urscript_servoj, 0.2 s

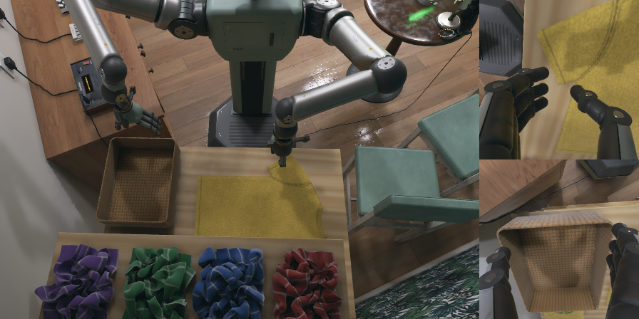R joints -7 121 6 126 -69 24 44, 384 -421 938, 0 0 -100, 0 100 0, 126, tips 0 -75 145, 23 74 147, 0 74 147, -23 74 147. L joints 111 26 -113 116 -70 10 5, 454 103 847, 0 1 -100, 99 12 0, 28, tips 0 24 145, 23 -22 146, 0 -22 146, -23 -22 146. Torso joints 630. Base. Camera 942 -10 2008, -38 -3 -93, -2 100 -3
servoj([-0.1188, 2.1150, 0.1082, 2.2002, -1.2075, 0.4125, 0.7694]) # right
rq_move(0) # right
set_thumb([0.000, -0.075, 0.145]) # right
set_index([0.023, 0.074, 0.147]) # right
set_middle([0.000, 0.074, 0.147]) # right
set_ring([-0.023, 0.074, 0.147]) # right
servoj([1.9298, 0.4534, -1.9727, 2.0232, -1.2260, 0.1816, 0.0816]) # left
rq_move(199) # left
set_thumb([0.000, 0.024, 0.145]) # left
set_index([0.023, -0.022, 0.146]) # left
set_middle([0.000, -0.022, 0.146]) # left
set_ring([-0.023, -0.022, 0.146]) # left
set_torso([0.630])
set_base([0.000, 0.000, 0.0000])

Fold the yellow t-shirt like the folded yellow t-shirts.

servoj([-0.1187, 2.1158, 0.1088, 2.2002, -1.2078, 0.4129, 0.7697]) # right
servoj([1.8881, 0.4784, -1.9840, 2.0280, -1.2222, 0.1367, 0.2086]) # left
set_thumb([0.000, 0.024, 0.144]) # left
set_index([0.023, -0.022, 0.147]) # left
set_middle([0.000, -0.022, 0.147]) # left
set_ring([-0.023, -0.022, 0.147]) # left
set_base([0.000, 0.000, -0.0005])
